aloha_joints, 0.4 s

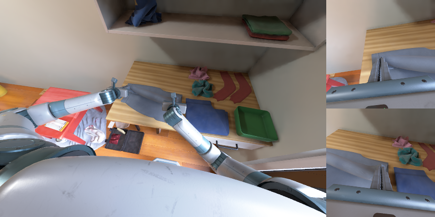R joints 18 6 -55 118 -27 -90 50, 572 9 922, 82 0 -57, 0 -100 1, 4. L joints 29 62 -59 114 2 -49 75, 644 383 893, 82 0 -57, 0 -100 0, 6. Torso joints 806. Base. Head 10 58. Camera 122 14 1517, 52 9 -85, 17 -98 0
[0.502, 1.085, -1.030, 1.993, 0.034, -0.855, 1.301, 0.05, 0.312, 0.112, -0.965, 2.065, -0.469, -1.577, 0.879, 0.03, 0.806, 0.000, 0.000, 0.000, 0.174, 1.013]

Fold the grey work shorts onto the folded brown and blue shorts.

[0.397, 1.090, -1.016, 2.008, -0.082, -0.843, 1.374, 0.06, 0.193, 0.149, -1.035, 2.067, -0.580, -1.517, 0.958, 0.01, 0.807, 0.000, 0.000, 0.000, 0.174, 1.013]
